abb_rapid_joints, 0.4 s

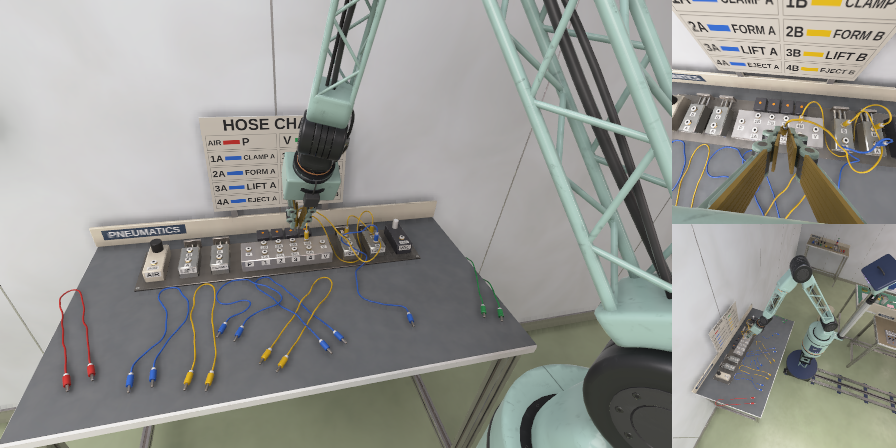R joints 65 35 127 39 -13 -13, 307 -703 179, 7 -47 -88, -100 2 -9, 12. Torso joints 238. Base. Camera 434 107 721, -23 -80 -56, -97 25 5
MoveAbsJ [65.0,35.3,126.8,38.9,-12.5,-12.6], vmax, fine, tool0;
g_MoveTo 12.2;
Set_torso [237.6];
Set_base [0.0,0.0,0.0];

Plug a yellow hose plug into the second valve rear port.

MoveAbsJ [59.3,43.9,123.4,40.9,-29.2,-10.9], vmax, fine, tool0;
g_MoveTo 0.4;
Set_base [0.0,0.1,0.0];
